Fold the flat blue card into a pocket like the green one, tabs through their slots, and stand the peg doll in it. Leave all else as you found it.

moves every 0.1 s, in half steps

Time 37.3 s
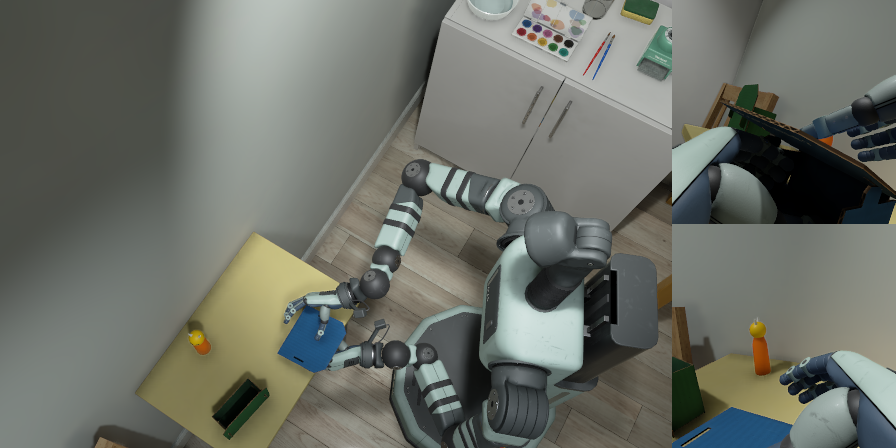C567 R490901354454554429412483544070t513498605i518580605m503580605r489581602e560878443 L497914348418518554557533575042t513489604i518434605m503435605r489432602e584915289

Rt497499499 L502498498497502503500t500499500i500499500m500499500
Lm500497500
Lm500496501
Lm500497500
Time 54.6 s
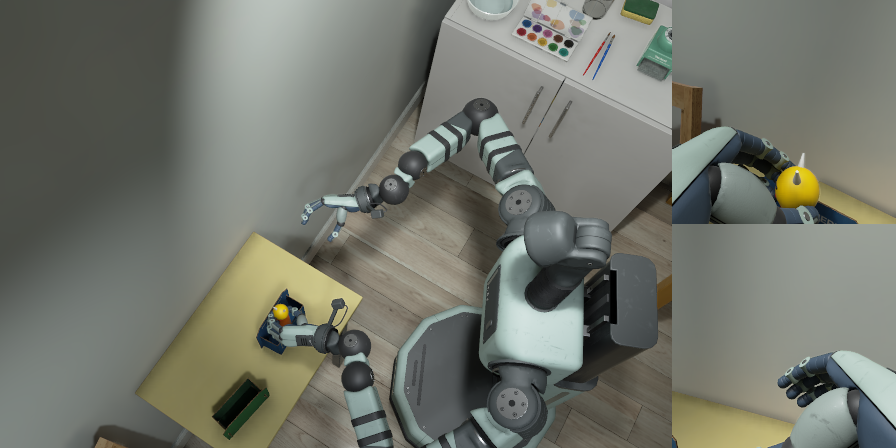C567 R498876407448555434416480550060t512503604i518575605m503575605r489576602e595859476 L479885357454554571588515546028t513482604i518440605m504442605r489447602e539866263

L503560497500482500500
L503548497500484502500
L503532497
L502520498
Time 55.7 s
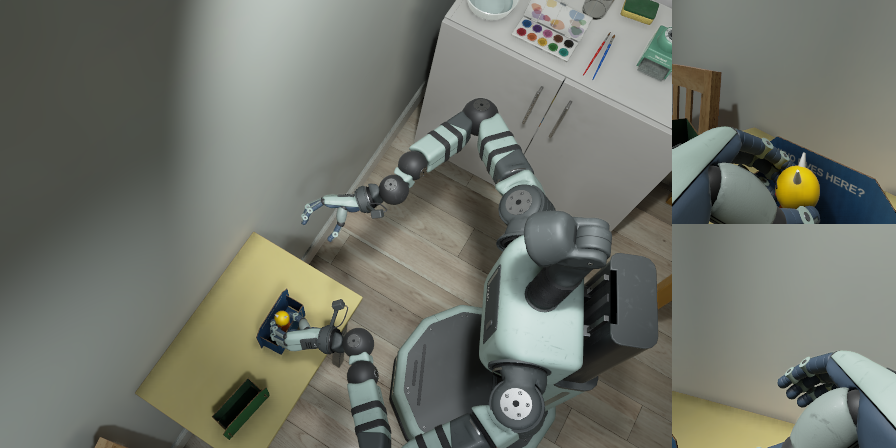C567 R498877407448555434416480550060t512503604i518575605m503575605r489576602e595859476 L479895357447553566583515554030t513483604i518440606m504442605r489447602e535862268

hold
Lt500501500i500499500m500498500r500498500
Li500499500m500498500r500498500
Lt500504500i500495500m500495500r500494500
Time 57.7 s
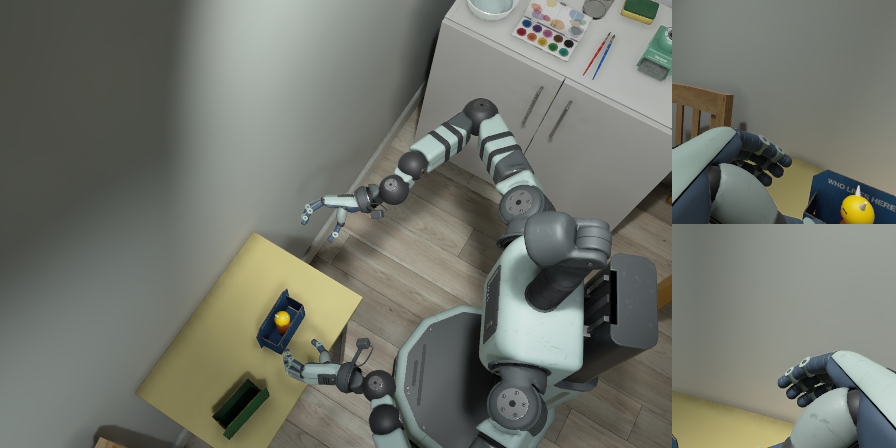C567 R498877407448555434416480550060t512503604i518575605m503575605r489576602e595859475 L492879335455551574589517542054t513494605i517427606m504427606r489427602e555858242

L524476458500510502500
L515484476500506502500
L506494491
L502500498
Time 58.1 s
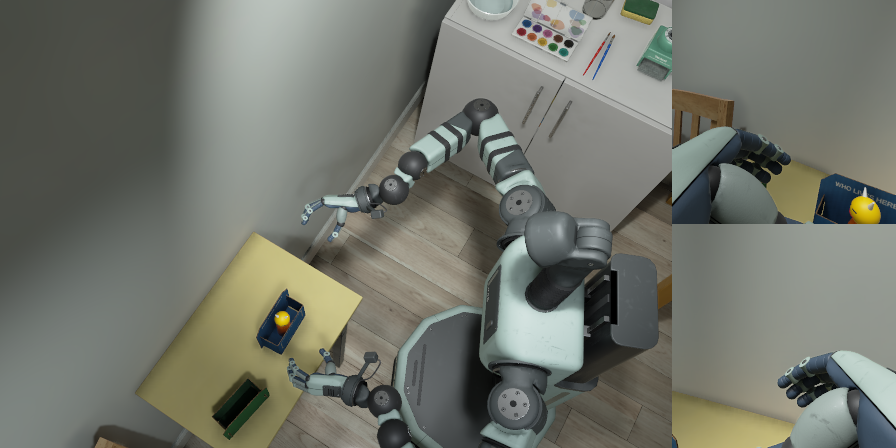C567 R498877407448555434416480550060t512503604i518575605m503575605r489576602e595859475 L495876331458550575590518539060t513497605i517425606m504424606r489424602e563854236

hold
hold
hold
hold
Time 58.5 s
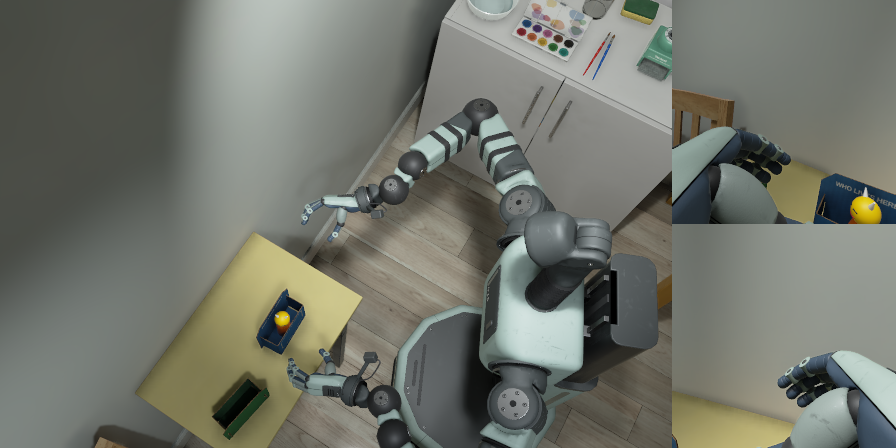C567 R498877407448555434416480550060t512503604i518575605m503575605r489576602e595859475 L495876330458550575590518539060t513497605i517425606m504424606r489424602e563854236

hold
hold
hold
hold
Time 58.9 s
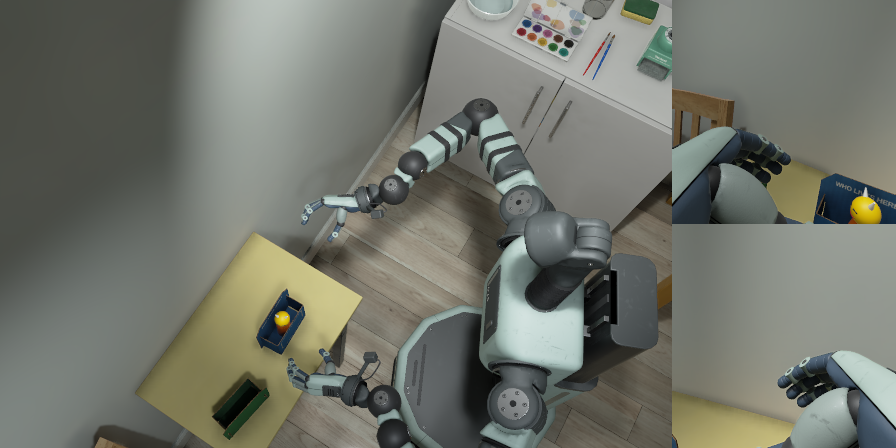C567 R498877407448555434416480550060t512503604i518575605m503575605r489576602e595859475 L495876331458550575590518539060t513497605i517425606m504424606r489424602e563854236

done
